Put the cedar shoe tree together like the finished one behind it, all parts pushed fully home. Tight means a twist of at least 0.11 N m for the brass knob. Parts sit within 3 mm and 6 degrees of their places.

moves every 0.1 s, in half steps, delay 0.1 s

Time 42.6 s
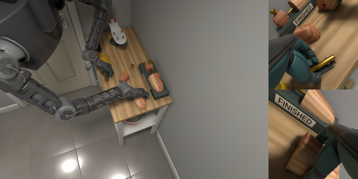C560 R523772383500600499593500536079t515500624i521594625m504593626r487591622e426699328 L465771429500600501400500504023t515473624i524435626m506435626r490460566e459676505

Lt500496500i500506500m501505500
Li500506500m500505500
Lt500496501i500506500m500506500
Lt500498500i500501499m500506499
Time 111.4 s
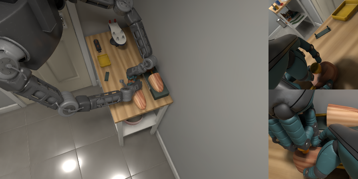C560 R512769411476575562593500536046t515512624i521572625m504574625r488574621e428699335 L511755413501600500600499503007t499469624i531439625m506456569r490458561e494651464

Lt516506500i486494500
Lt511501499i491500499
Rt502524496 Lt505493499i496507499
Lt501488498i500513498
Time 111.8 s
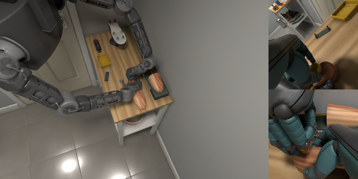C560 R512769411476575562593500536046t515512624i521572625m504574625r488574621e428699335 L511755413501600500600499503015t516474624i516433625m506456569r490458561e494651464

Lt501487497i502513497
Lt497489498i502513497
Lt497489497i503512496
Lt496488497i504512496
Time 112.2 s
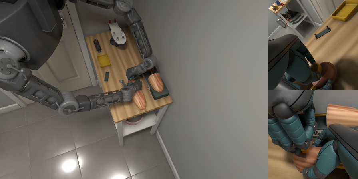C560 R512769411476575562593500536046t516512624i521572625m504574625r488574621e428699335 L511755413501600500600499503010t516471624i516436625m506456569r490458561e494651464

Lt496487497i505513496
Lt496486497i504513496
Lt497485497i503514496
Lt499485498i502515496
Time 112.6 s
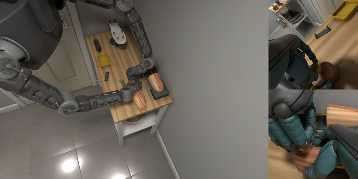C560 R512769411476575562593500536046t516512624i521572625m504574625r488574621e428699335 L511755413501600500600499503008t509470624i523437625m506456569r490458561e494651464

Lt500485498
Lt502486498i498514496
Lt496500500i503501500
Lt495503500i504498500
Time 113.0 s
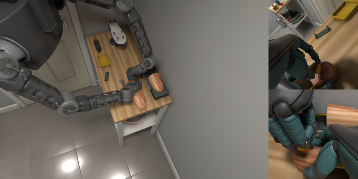C560 R512769411476575562593500536046t516512624i521572625m504574625r488574621e428699335 L511755414501600500600499503001t502465624i529442625m506456569r490458561e494650464

L499502498t497504500i502497500
Lt504507500i497494500
Lt511508500i489492500
Lt515507500i485493500
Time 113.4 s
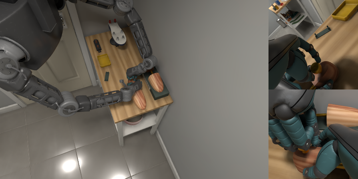C560 R512769411476575562593500536046t516512624i521572625m504574625r488574621e428699335 L511755413501600500600499503009t502471624i529437625m506456569r490458561e494651464

Lt513503500i488498500
Lt507497499i494504499
Lt503490498i500511498
Lt501486497i502514497
